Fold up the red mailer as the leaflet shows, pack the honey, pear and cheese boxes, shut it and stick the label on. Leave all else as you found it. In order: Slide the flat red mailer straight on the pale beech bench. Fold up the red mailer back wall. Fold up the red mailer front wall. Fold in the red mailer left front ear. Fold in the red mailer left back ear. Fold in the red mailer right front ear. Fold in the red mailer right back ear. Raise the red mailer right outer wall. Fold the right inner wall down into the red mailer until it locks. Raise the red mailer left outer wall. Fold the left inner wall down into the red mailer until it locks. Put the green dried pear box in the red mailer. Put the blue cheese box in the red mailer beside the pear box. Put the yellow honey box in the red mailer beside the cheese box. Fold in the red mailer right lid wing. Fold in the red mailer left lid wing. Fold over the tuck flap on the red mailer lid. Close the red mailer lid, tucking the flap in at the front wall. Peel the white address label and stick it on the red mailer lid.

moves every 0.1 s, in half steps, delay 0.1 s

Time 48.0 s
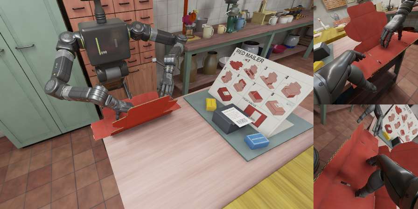C538 R458649409503600500593497537096t515487622i521605625m504606625r488607622l472603603e367612429 L502642451460588475480519596096t515512623i521395624m504393625r488393622l472395602e542598560

L479510449485484515500
L501496442492488508500
Rm500490503 L519484443498490500500
L518480439504490492500
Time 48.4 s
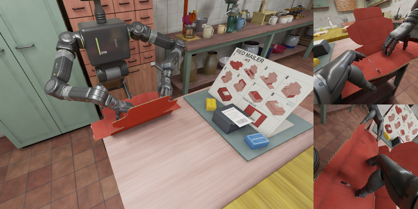C538 R458649409503600500593497537096t515488622i521605625m504607625r488607622l472603603e367612429 L500642441456582463469524592096t515512623i521395624m504393625r488393622l472395602e539607557

L502486438509488488500
L485492441513486481500e485522421
L473498448515484477500e479520415
L461502456517484475500
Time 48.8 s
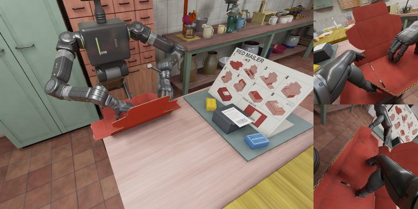C538 R458649409503600500593497537096t515488622i521605625m504606625r488607622l472603603e367612429 L500640430467588466464522591096t515513623i521395624m504393625r488393622l472395602e537611544

L450506465519484475500
L441510479521482479500
L460512498519488489500
L510510527508502506500
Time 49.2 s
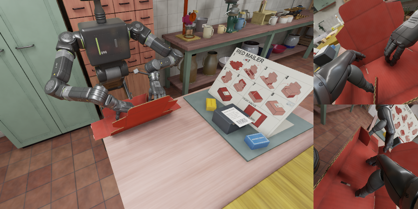C538 R458649409503600500593497537096t515488622i521605625m504606625r488607622l472603603e367612429 L491642425484596475456516589096t513512623i521395624m504393625r488393622l472395602e530615526

L568506544501512522500t502499500
L602504542500516528500t502500500
L613500529502518528500t500501500
L615500519504518526500
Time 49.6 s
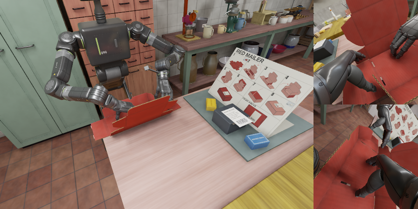C538 R458649409503600500593497537096t515488622i521605625m504606625r488607622l472603603e367612429 L503643432470593480462508592096t516511623i521395624m504393625r488393622l472395602e535611536

L608506502505518524500
L590522473503518522500
L559532451499518520500
L515528445499514512500
